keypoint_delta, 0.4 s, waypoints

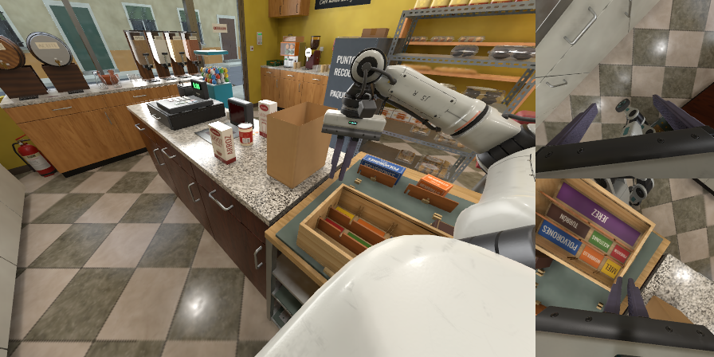R 196 303 406, -3 100 -8, -93 0 37, 13. L -451 381 -273, 0 100 0, -18 0 98, 128. Base. Head -40 38. Camera 474, 0 62 79, 100 0 0

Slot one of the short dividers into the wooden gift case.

R597510538473500488499500520 L500500499501500500501499500 B500500500 E502499
